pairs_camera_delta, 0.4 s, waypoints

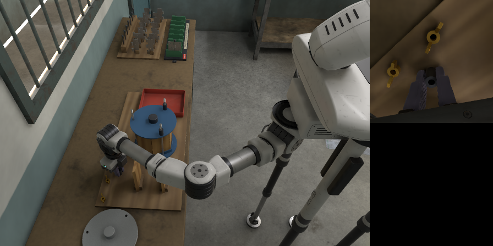R -266 196 1154, -1 68 73, 50 -63 59, 16. Camera 1829, 1 -68 -73

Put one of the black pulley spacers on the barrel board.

position x=+0 y=+2 z=+2 grip=+18
